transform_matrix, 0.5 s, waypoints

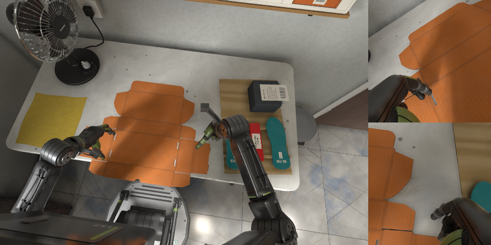R 396 -238 60, -38 46 -80, 79 -28 -54, 62, tips 15 -5 124, 15 99 125, 6 44 75, -10 40 66, -22 39 60. L 323 136 40, -12 -16 -98, -99 4 11, 88, tips 15 5 125, 24 -98 125, 6 -99 125, -10 -40 66, -22 -39 60. Base. Camera 173 -187 809, 35 4 -94, 14 -99 1
right matrix: 0.474 0.794 -0.381 0.396 0.841 -0.281 0.462 -0.238 0.259 -0.539 -0.801 0.060; gripper: 0.062; thumb: 0.015 -0.005 0.124; index: 0.015 0.099 0.125; middle: 0.006 0.044 0.075; ring: -0.010 0.040 0.066; little: -0.022 0.039 0.060
left matrix: -0.022 -0.993 -0.116 0.323 -0.987 0.040 -0.158 0.136 0.162 0.111 -0.981 0.040; gripper: 0.088; thumb: 0.015 0.005 0.125; index: 0.024 -0.098 0.125; middle: 0.006 -0.099 0.125; ring: -0.010 -0.040 0.066; little: -0.022 -0.039 0.060
base: 0.000 0.000 0.000

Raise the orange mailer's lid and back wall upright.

right matrix: 0.834 0.432 -0.343 0.433 0.493 -0.303 0.816 -0.236 0.249 -0.849 -0.466 0.075; gripper: 0.061; thumb: 0.015 -0.005 0.125; index: 0.015 0.098 0.125; middle: 0.006 0.044 0.074; ring: -0.010 0.041 0.066; little: -0.021 0.039 0.060
left matrix: -0.041 -0.996 -0.074 0.299 -0.958 0.060 -0.280 0.060 0.283 0.059 -0.957 0.036; index: 0.024 -0.098 0.126; ring: -0.010 -0.040 0.067; little: -0.021 -0.039 0.059
